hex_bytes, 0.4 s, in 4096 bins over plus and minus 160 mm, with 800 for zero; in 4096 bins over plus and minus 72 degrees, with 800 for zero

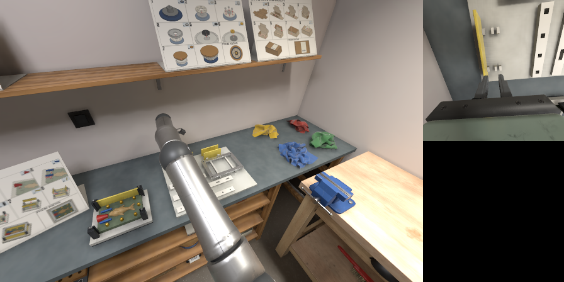R -234 631 702, -1 100 0, 41 0 -91, 22. Base. Camera 1603, 0 60 80, 100 0 0

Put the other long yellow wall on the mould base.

A496E7860800800800CCD800800800
